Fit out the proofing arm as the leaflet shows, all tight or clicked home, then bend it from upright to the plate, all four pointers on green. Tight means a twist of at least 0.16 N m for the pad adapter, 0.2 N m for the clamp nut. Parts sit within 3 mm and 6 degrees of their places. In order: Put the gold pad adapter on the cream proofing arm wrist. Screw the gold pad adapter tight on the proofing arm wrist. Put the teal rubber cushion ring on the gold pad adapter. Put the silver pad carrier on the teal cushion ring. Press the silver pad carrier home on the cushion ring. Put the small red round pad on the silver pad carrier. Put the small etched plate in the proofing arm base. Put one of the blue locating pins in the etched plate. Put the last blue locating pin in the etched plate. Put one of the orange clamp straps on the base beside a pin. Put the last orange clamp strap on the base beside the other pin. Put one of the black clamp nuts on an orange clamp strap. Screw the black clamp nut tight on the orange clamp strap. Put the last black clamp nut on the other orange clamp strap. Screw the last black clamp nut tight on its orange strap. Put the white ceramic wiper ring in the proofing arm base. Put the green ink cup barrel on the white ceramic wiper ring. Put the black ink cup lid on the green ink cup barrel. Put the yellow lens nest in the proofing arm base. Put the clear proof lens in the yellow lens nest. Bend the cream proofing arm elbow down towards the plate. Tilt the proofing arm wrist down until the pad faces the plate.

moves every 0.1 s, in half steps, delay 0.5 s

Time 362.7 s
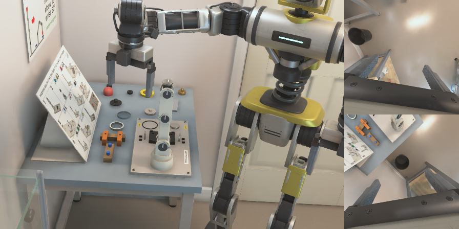C531 R479638506500600500590500457110e482613576 L605649439500600500590500457110e662611473

B500500566
B500500560
B500500554
L498500499 B500500548
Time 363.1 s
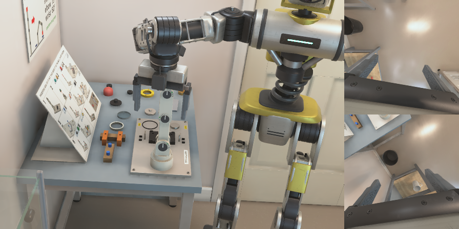C531 R501638478500600500598500480110e487613545 L639649442500600500598500480110e687611489

R499500502 B500500541
B500500533
R497500501 B500500525
L498500499 B500500517
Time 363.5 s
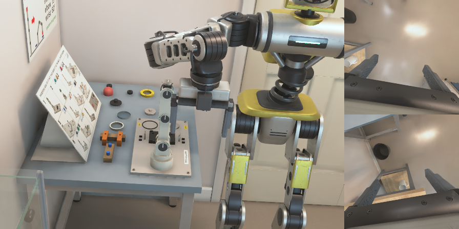C531 R524638459500600500600500499110e497613522 L666649451500600500600500499110e704611507

R497500501 L497500498 B500500508
B495500502
B483500500
B468500500
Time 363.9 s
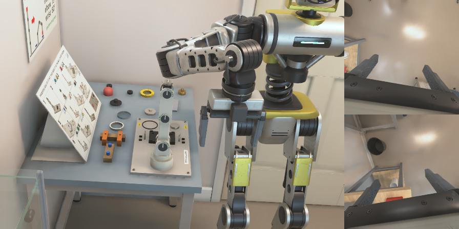C531 R540638450500600500599500512110e507613507 L682649459500600500599500512110e714611522

B454500500
B446500500
B445500500
B451500501
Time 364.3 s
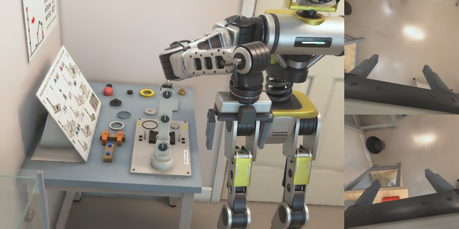C531 R542638450500600500599500513110e508613506 L683649461500600500599500513110e715611524

B461500501
B475500500
B490500499
B500500493
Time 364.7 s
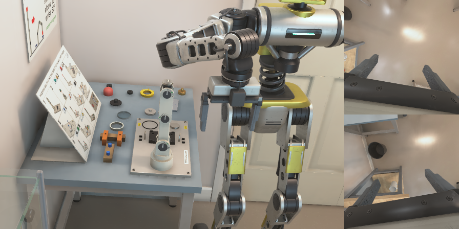C531 R539638471500600500599500513110e506613524 L681649482500600500599500513110e712611541

B502500482
B501500469
R495498504 B500500458
L497498501 B500500448
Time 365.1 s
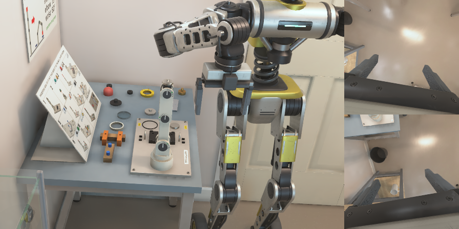C531 R537637486500600500599500513110e503613542 L679649497500600500599500513110e710611560

B499500440
L498500499 B499500433
R499500502 B500500428
L497500501 B500500425
